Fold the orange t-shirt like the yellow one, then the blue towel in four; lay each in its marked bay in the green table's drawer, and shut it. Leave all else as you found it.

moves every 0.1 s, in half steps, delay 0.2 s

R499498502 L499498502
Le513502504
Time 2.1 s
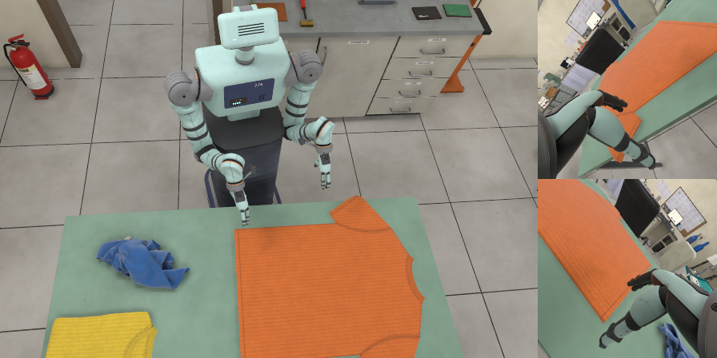C561 R496834403500600500527500404081t513490603i518589604m503590605e456837470 L571827440500600500473500596081t513510603i518411604m503410605e546839503

L499496502e531504507
Le539504509
R499496502
hold
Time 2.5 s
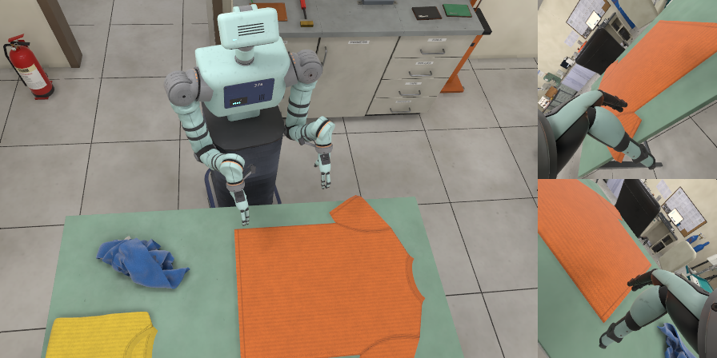C561 R496834403500600500527500404081t513490603i518589604m503590605e456837470 L571827440500600500473500596081t513510603i518411604m503410605e551840505

hold
hold
B499506497
B498517492
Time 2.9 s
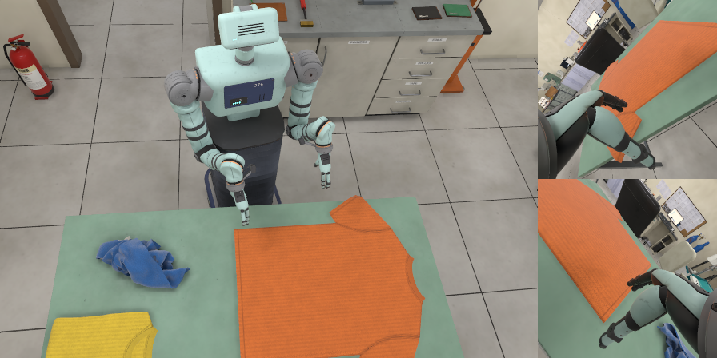C561 R496834403500600500527500404081t513490603i518589604m503590605e456837470 L571827440500600500473500596081t513510603i518411604m503410605e552840505

B497530485
B497542479
B496551475
B495557473
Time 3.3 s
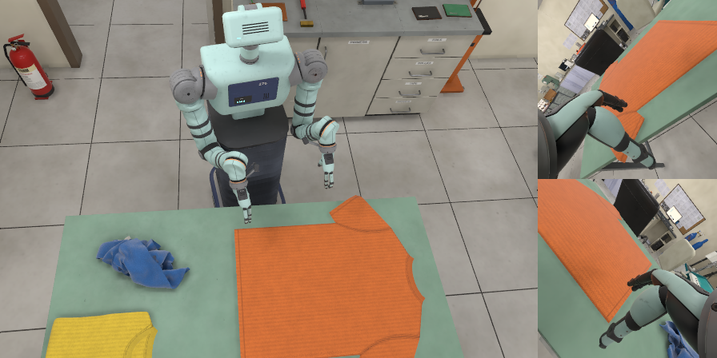C561 R502834407500600500523500403081t513490603i518589604m503590605e466837476 L578827441500600500477500597081t513510603i518411604m503410605e563840507

B495559472
B496557472
B496552475
B496544479
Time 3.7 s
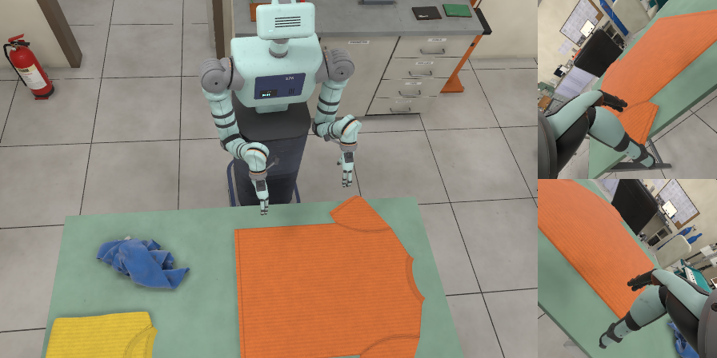C561 R518833416500600500515500401081t513490603i518589604m503590605e486837487 L597827443500600500485500599081t513510603i518411604m503410605e586840509

B497532484
B498519491
hold
hold
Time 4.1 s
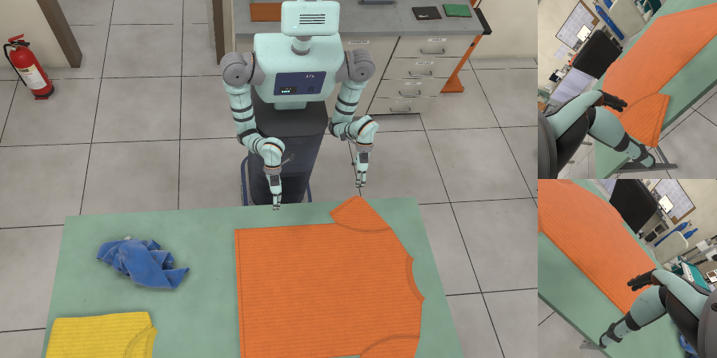C561 R528834420499600500510500400081t513490603i518589604m503590605e499837493 L608828443500600500490500600081t513510603i518411604m503410605e599840510

hold
hold
hold
hold
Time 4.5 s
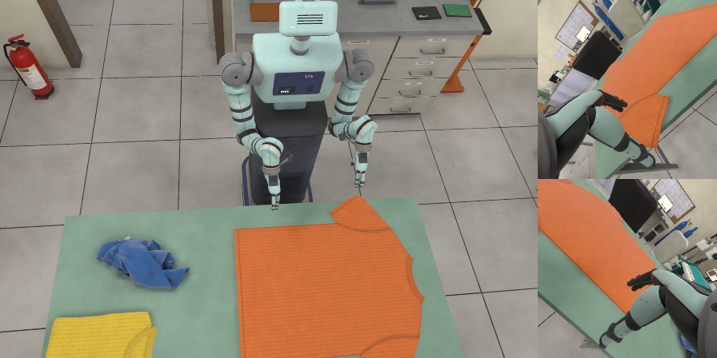C561 R526834420500600500510500400081t513490603i518589604m503590605e499837493 L606827443500600500490500600081t513510603i518411604m503410605e599840510

hold
hold
hold
hold
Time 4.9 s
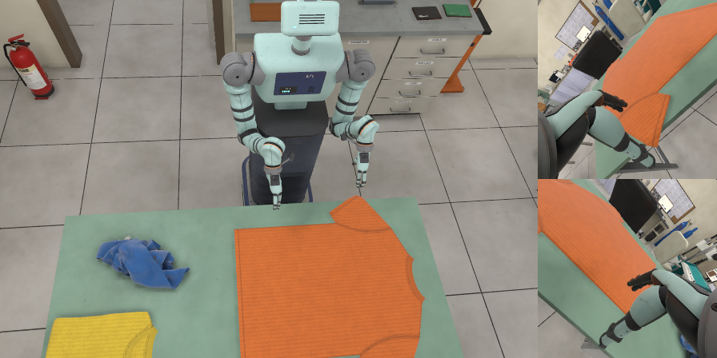C561 R527834420500600500510500400081t513490603i518589604m503590605e499837493 L607827443500600500490500600081t513510603i518411604m503410605e599840510

R485498489t500502500i500499500m500499500e477498484 L507504495t500498500i500501500m500501500
R468498473t500509503i500494502m500497501e453496469 L513510485t500491503i500506502m500503501e546502502
R459500464t500503501i500497501m500496500e435492462 L516514481t500496501i500504501m500504500e566500504
R455504462t500511503i500490502m500494500e419488460 L518518480t500487502i500508502m500504500e574498507
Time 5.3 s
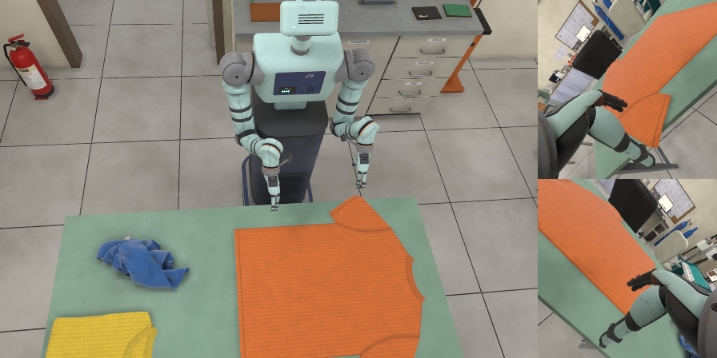C561 R523834417500600500510500400081t513492604i518587605m503589605e494837489 L608829441500600500490500600081t513508604i518413605m503411605e604840510

R452506459t500501500i500499500m500500499e411482460 L518520478t500498500i500501500m500501500e575494509
R450508459t500503500i500499500m500496500e423480469 L518522478t500497500i500500499m500504500e571490509
R450512459i500504498m500495500e442482478 L520526478t500500499i500496498m500505500
R450516457t500501499i500501498m500495500 L520530478t500498499i500500498m500507499
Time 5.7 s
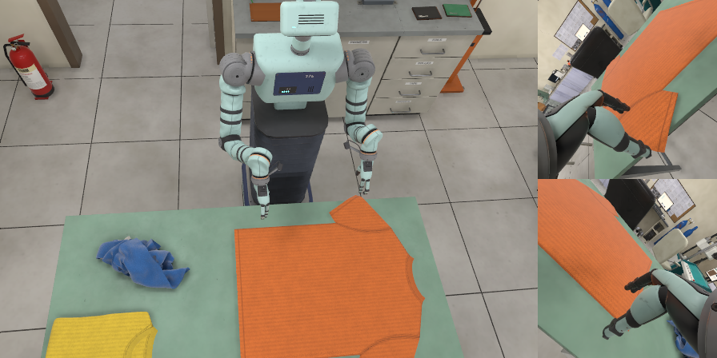C561 R513836407500600501510501400071t513498605i518579607m503585605e477833481 L612834436500600501490499600070t513501605i518421607m503415606e620839512

R452520459t500502499i500497498m500495500 L518532480t500498499i500504498
R455524462t500505499i500496498m500495500 L516534481t500496500m500506500
R461528466t500504500i500493499m500495500 L514536483t500495500i500507499m500506500
R465530471t500505500i500496500m500493500 L512536483t500494500i500504500m500508500
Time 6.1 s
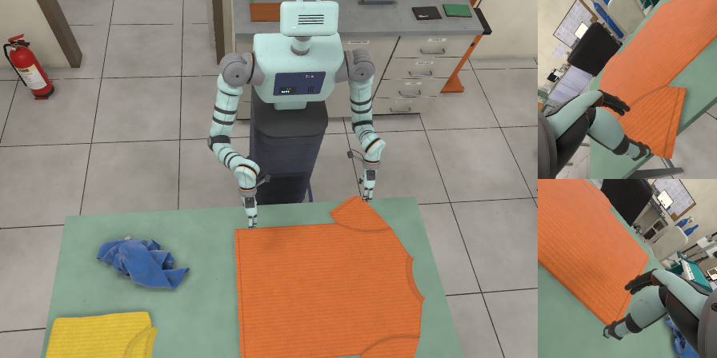C561 R502841398500600501510501400064t513501604i518576605m503578605e468830478 L616842430500600501490499600062t513498604i517425605m504422605e625838513

R470532475t500506500i500494500 L507536487498502500500t500495500i500505500m500505500
R476532480i500495500m500495500 L505534490t500495500i500505500m500505500
R481532484t500505500i500495500m500495500 L505534492t500495500i500505500m500505500
R487530489t500505500i500496500m500495500 L503532494t500495500i500504500m500505500
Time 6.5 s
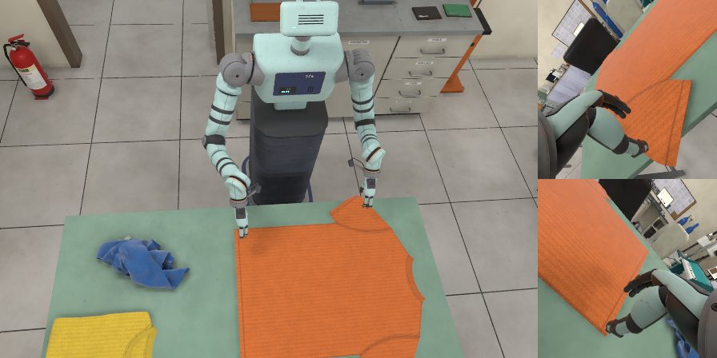C561 R495849391500600501510501400051t513507604i517570605m504572605e464828478 L618851427500600500491500600050t513492604i517430605m504429605e628838515

R491532493t500505500m500495500 L500530496t500494500i500504500m500502500
R494536495t500509499i500494499 L500530498t501482497i500512498m500505499
R496536498t500501500i500499500 L500526500t500498500i500502500m500501500
R498530498t500507499i500495499m500497499 L500520502t500503500i500498500
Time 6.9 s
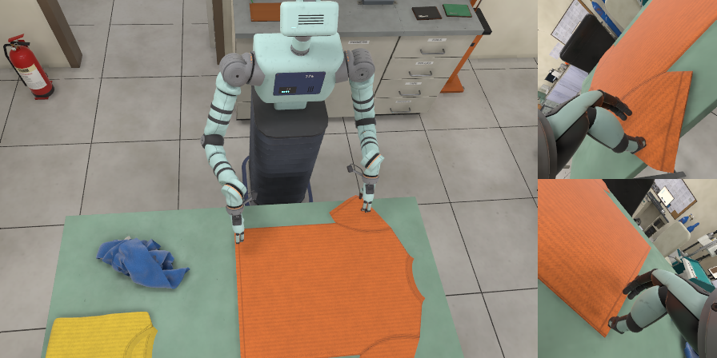C561 R493857389500600500510501400040t513513604i517565605m504566605e463829479 L619859425500600500491500600036t513484604i517437605m504434605e628838517

R500516500t500498501i500502501m499500500 L500510502t499508501
Rm500501500
hold
Ri500501500
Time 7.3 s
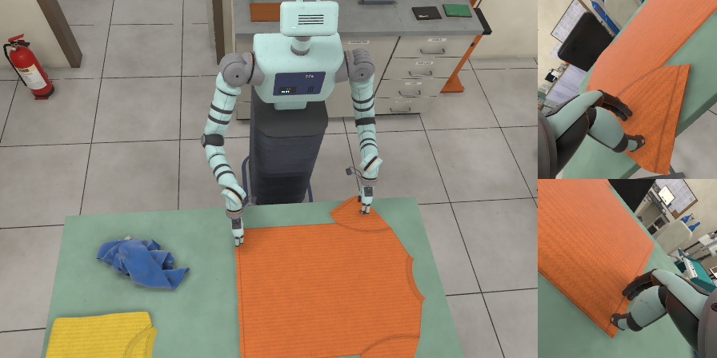C561 R493862388500600500510500400039t513514605i517565606m503565605e463829479 L619862425500600500491500600039t513486604i517435605m504435605e628838518

hold
hold
R500496502 L500496502
R500494504 L500494502
hold
R500496502
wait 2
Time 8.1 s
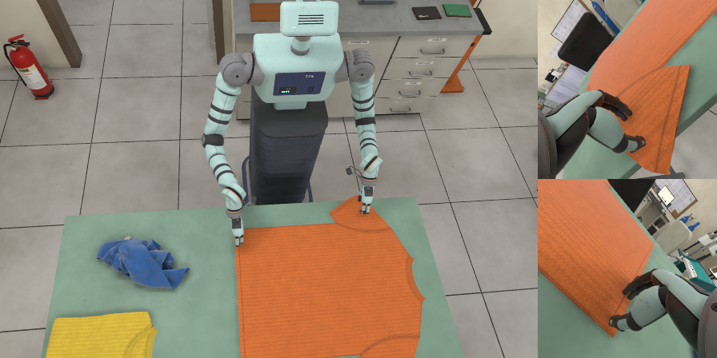C561 R493861389500600500510500400040t513513605i517566606m504566605e463829479 L619861425500600500491500600039t513486604i517435605m504435605e628838518

R500500502 L500500502
R500502502 L500502502
R500504502 L500504502
R500506502 L500506502
R500508502 L500506502
R500508502 L500506502
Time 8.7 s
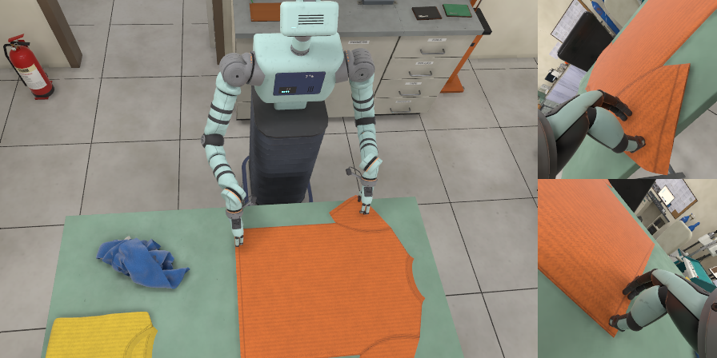C561 R493863388500600500510500400040t513513605i517566606m504566605e463829480 L619863425500600500491500600039t513486604i517435605m504435605e628838519

R500508502 L500506502
R500510502 L500508502t500501500
L500508500
Rt500500499 Lm500500501
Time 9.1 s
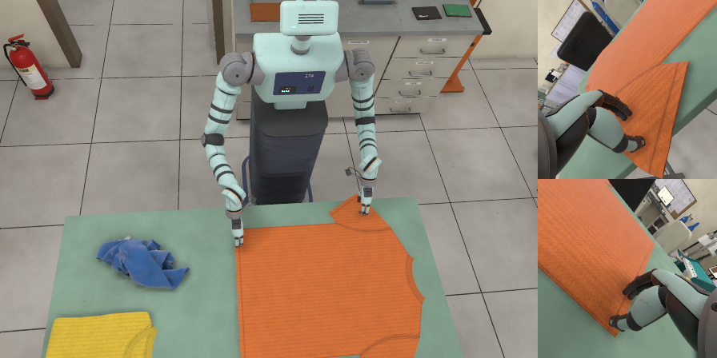C561 R493863389500600499510499400040t513513605i517566605m503566605e463829480 L618864426500600500491500600039t512486604i517434605m504434605e628838519

Lt500502501
Ri501500500m500499501 Li501500501
Rt500502500i501498500m500498501 Lt500499501i501502501m500502501
Rt501510499i500494499m500498500 Lt501492499i500505500m500503500
Rt502520497i500488498m500494499 L500506500t502482497i500511498m500506499
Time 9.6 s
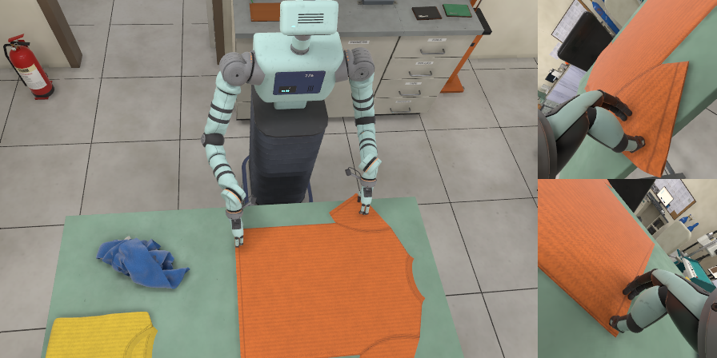C561 R493863388500600499510499400040t513513604i518565605m503566605e463829480 L618864425500600500491500600039t512486605i518435606m504435605e628838519

R500508502t502526493i499483496m500492498 Lt502480495i500513497m500507498
Rt502522493i499484496m500491498 Lt501486497m500506499
Rt501510497i500490498m500494500 Lt500496499i500505499
R500502504t500499502i500498501 Lt499503502i500500501m500501501
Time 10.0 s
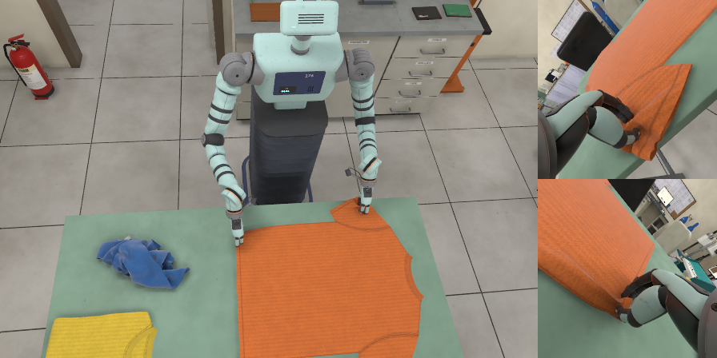C561 R493864388500600499510499400006t514536599i517551602m504557602e464829480 L618864425500600500491500600012t514469601i518446603m504442603e628838519

Rt499496503m500500502 L500500504t499505502
R500500504t499491504i500503502m500502502 L500500504t499507502i500497501m500498501
Rt499486503i500508502m500505502 Lt499510502i500495501m500497501
Rt499486503i501509502 Lt499510502i500494501m500497501
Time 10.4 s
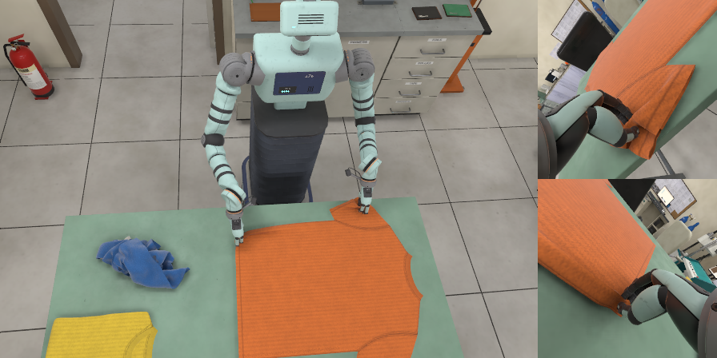C561 R493864388500600500510500400007t514533602i517551604m504555604e464829480 L618864425500600500491500600014t513471603i518446604m504443604e628838519

Rt499487502i501509502m500505502 Lt500509501i500494501
Rt499490501i501508501m500505501 Lt500508501i500495501m500498501
Rt499492501i500507501 Lt500507501m500498501
Rt500494500m500504501 Lt500506501i500497501
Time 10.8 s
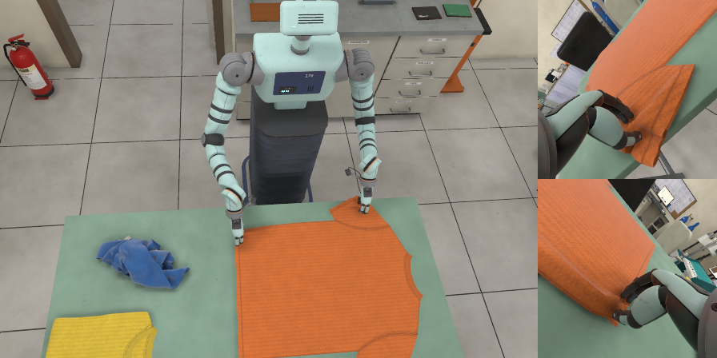C561 R493863389500600500510500400026t513520604i518558605m504558605e464829480 L618864425500600500491500600026t513479604i518441605m504441605e628838519

Rt500501500i500501500m500501501 Lt500500501i500499500m500499500
Rt501513498i500493499m500497500 Lt501489498i500506499m500503499
Rt503525493i500485496m500493498 L502502500t502479494i500513497m500506498
Rt504534486i499478492m500489496 Lt503473490i499517495m500509497
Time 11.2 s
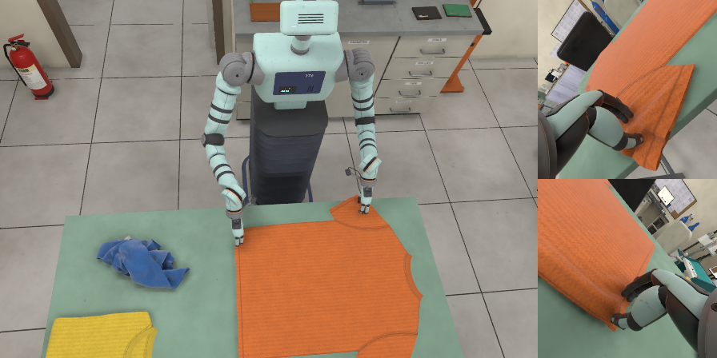C561 R493863389500600500510500400028t512519604i518559605m504560605e464829480 L618864425500600500491500600027t512481605i518441605m504441605e628838519

Rt503524490i499484494m500491497 Lt502482494i499511497m500507499
Rt501508497i500493498m500497500 Lt500496499i500503499m500503500
Rt500502500i500497500m500500501 L500498504t500501502i500501501m500500502
Rt500499501i500498500m500500501 Lt500503502i500500501
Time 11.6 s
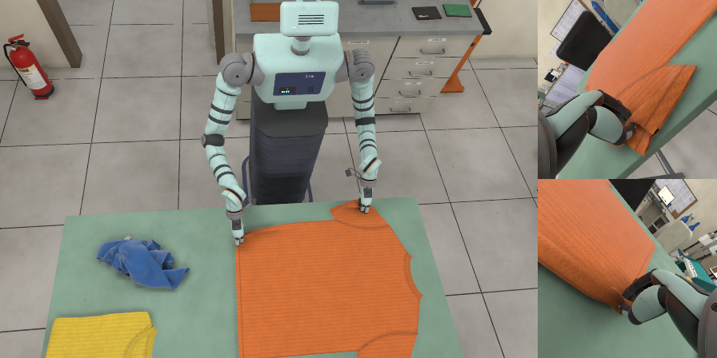C561 R493864388500600500510500400002t514536600i517549603m504552603e463829480 L619864425500600500491500600001t514463600i517450603m504449603e628838519

Rt500499501i500499500m500500501 Lt500504502
Rt500494502i500502501m500502501 Lt499507502i500498501m500498501
Rt499490503i500505502m500503502 Lt499510502i501495501m500497501
Rt499489503i500506502m500504502 Lt499510502i501494501m500496501
Rt499490502i500506502m500504502 Lt500509502i501494501m500496501
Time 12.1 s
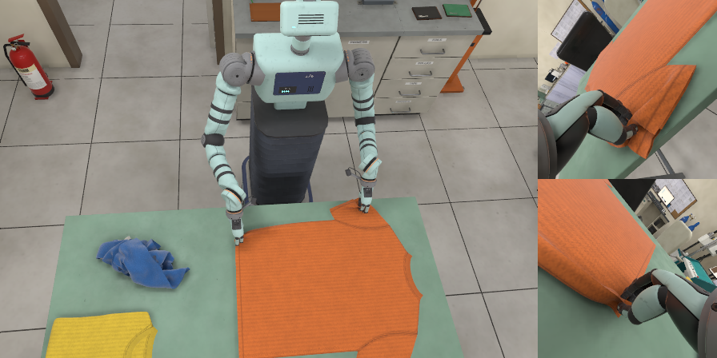C561 R493864388500600500510500400006t513533602i517550604m504552603e464829480 L619864425500600500491500600006t513468602i517450604m504448604e628838519

Rt500492502i500506502 Lt500507502i500495501m500496501
Rt500498501i500502501m500500501 Lt500500501i500499500m500499500
Rt500501500m500501500 Lt501491498i500505499m500503499
Rt501507499i500497499m500499500 Lt501484495i500510497m500506498
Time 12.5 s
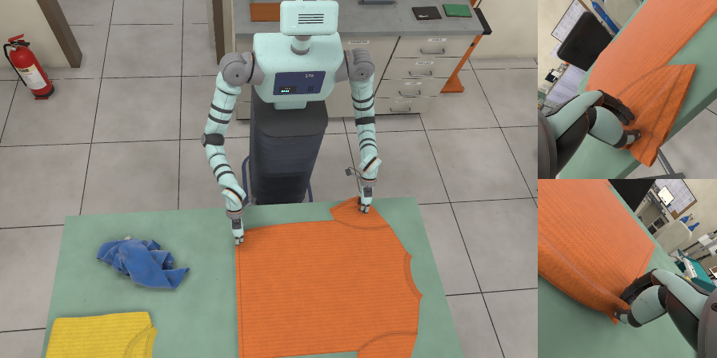C561 R493863389500600500510500400018t512523604i517554605m504555605e464829480 L619864425500600500491500600019t513476604i518445605m504444605e628838519

Rt501512497i500494498m500497499 Lt502482493i499511496m500506498
Rt502518494i500489496m500494498 Lt503479490i499514495m500508498
Rt503524489i500485494m500492497 Lt503481490i499513495m500507498
Rt504527484i499482491m500491496 Lt504477486i499517492m500507497
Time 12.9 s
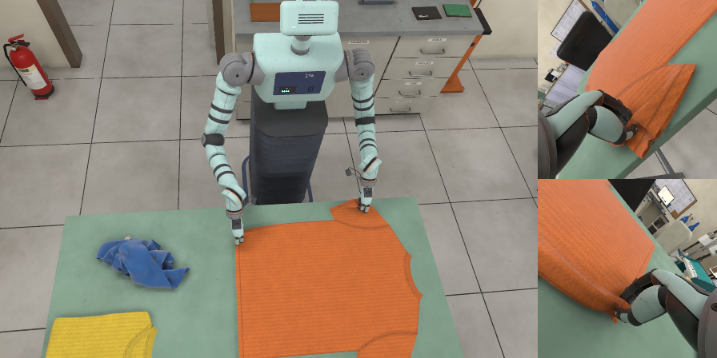C561 R493864388500600500510500400008t513531603i517550604m504553604e464829479 L619864425500600500491500600001t513464601i517452603m504450603e628838519

Rt504527484i499481491m500491497 Lt504475485i499519491m500507497
Rt504527484 Lt504475485m500507497
Rt504528483i498480490m501490496 Li497519491
Ri499479490m501490496 Lt504476485i497520490m501508497
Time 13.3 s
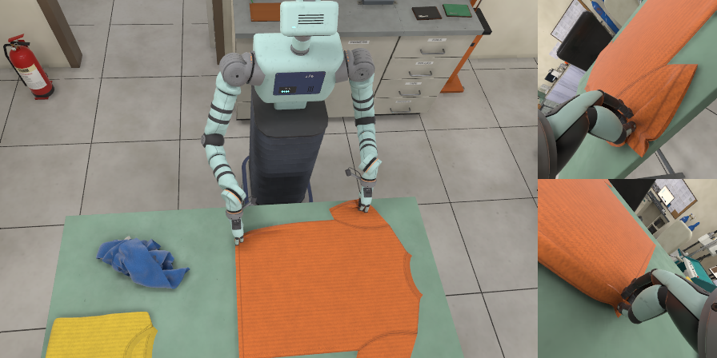C561 R493864388500600500510500400001t513535602i518548603m503550603e464829480 L619864425500600500491500600000t514461600i520452603m503454602e628838519

Rt505529482i500478489 Lt505475485i498521490
Ri499478489m500490495 Li499522489
Rt505530482m500489495 Lt505475484m501509496
Li498523488
Ri499478488 Lt505474483m501510496
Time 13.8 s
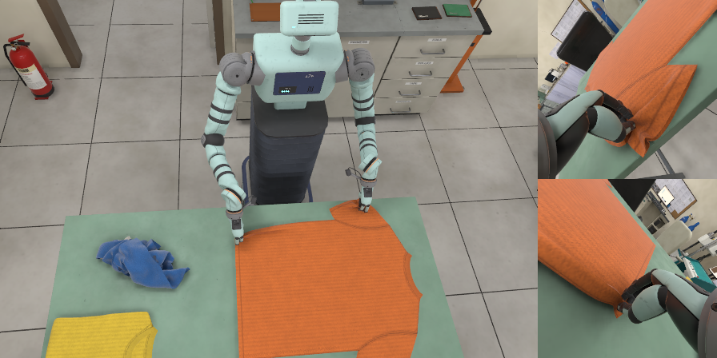C561 R493864388500600500510500400000t513535602i518548604m503548604e464829480 L619864425500600500491500600000t513460601i518452604m504454603e628838519

Rt505531481i498477488m501489495
hold
Lm499511495
Rm501488495
Li497524487
hold
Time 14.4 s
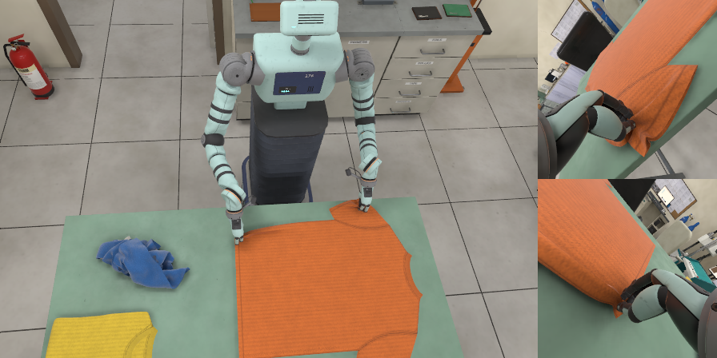C561 R493863388500600500510500400000t514535602i518547604m503548604e463829480 L619864425500600500491500600000t513459600i519452605m502455604e628838519

hold
Lt505474483
Rt504532480
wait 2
R500498504 L500496502i498525487
R500492504i498477487 L500490504m503510495
R500484504m500488494 L500482504
R499478506i498476487 L499476506
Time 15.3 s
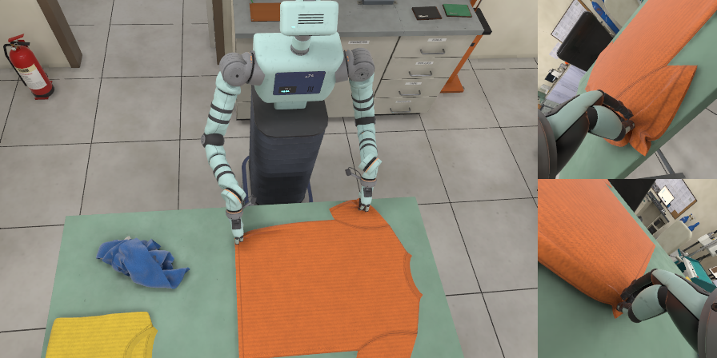C561 R493863389500600500510500400000t514535602i518548605m504548605e463829480 L618863425500600500491500600000t512458601i518452605m502455604e628838519

R499476506 L499476506t505473482m499511494
R499476506 L499478506
R499478506i498475487 L500480504
R500484504 L500484504i498525486
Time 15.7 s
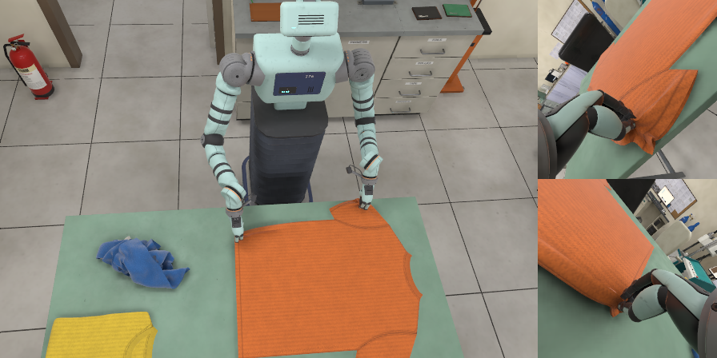C561 R493859389500600500510500400000t513537602i517548605m503545604e463829480 L619859426500600500491500600000t513459601i518452605m503455604e628838518

R500490502 L500490502
Rt505531481
hold
hold
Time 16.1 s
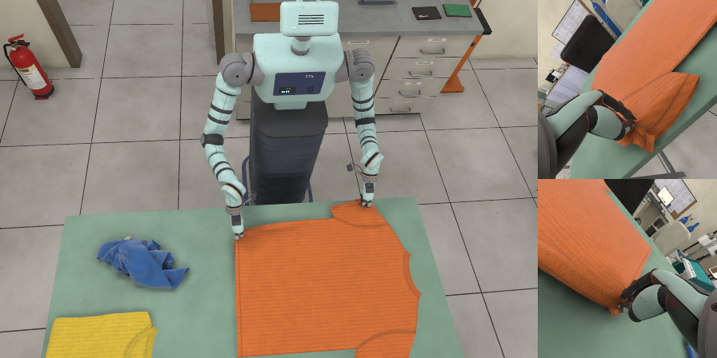C561 R493857390500600500510500400000t513537602i518547605m503545604e463829479 L618857426500600500491500600000t512459601i518452605m501455604e628838518

R499498512t505531480i497475486m501490495 L499496512
R498498520 L498496520
R498498526i497474486 L498498526
R497498530 L497498530
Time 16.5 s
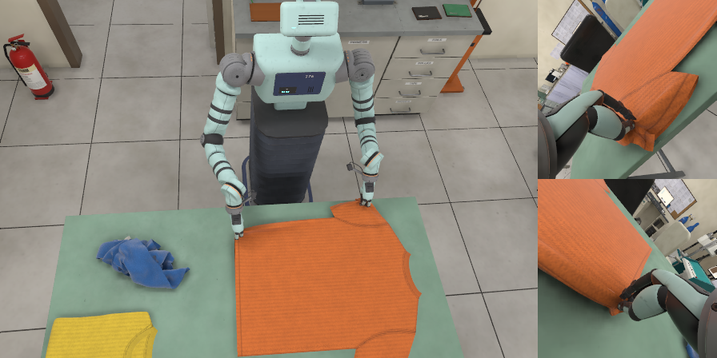C561 R493857392500600500510500400000t513537602i519547605m504545604e462830481 L618857428500600500491500600000t512459601i518452605m501455604e628838520

R497500532 L497498532
R497500534t505532480 L497498534
R496500538m500490494 L497498536
R496500540 L496498540
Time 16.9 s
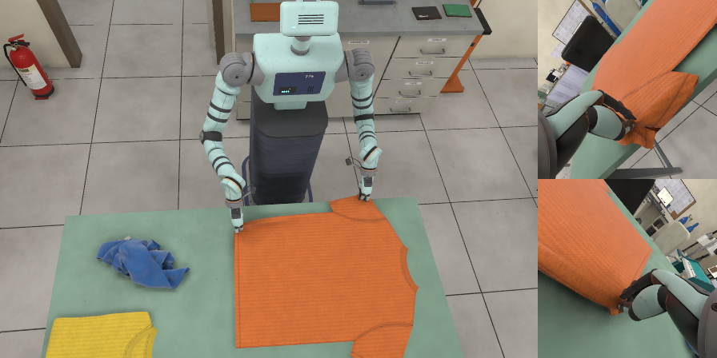C561 R492857398500600500510500400000t513537603i518547605m504544604e461832487 L618857435500600500491500600000t512459601i518452605m501455604e628839526

R496498540t505532479m501489494 L496498542
R496498542t505532479i497473485 L496498542
R496500542 L496500542
R496500542 L496500542
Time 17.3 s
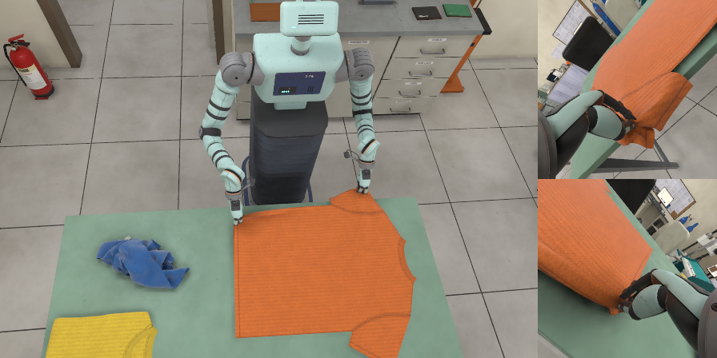C561 R491857407500600500510500400000t513537603i519548606m505543604e459834495 L617857444500600500491500600000t512459601i518452605m501455604e627839535

R496500542 L496498542
R496500540 L496498540
R496498538 L496498538
R497498536 L499498536
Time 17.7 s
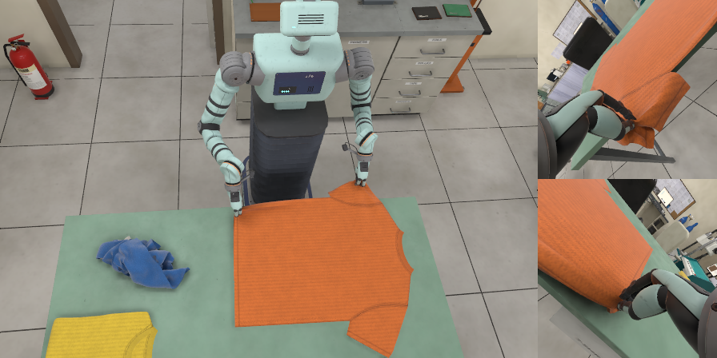C561 R490858416500600500510500400000t514537603i519547606m506543604e457836503 L616857453500600500491500600000t512459601i518452605m501455604e627838544

R497500532 L499498532
R497500528 L497498530
R498498526 L498498526
R498498522 L498498520
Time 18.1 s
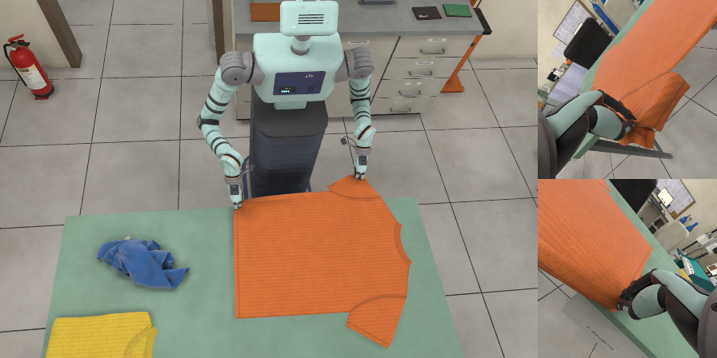C561 R490858423500600500510500400000t514537603i519547606m506543603e456837509 L615857460500600500491500600000t512459601i518452605m501455604e626837552

R499498512 L499498512
hold
hold
hold
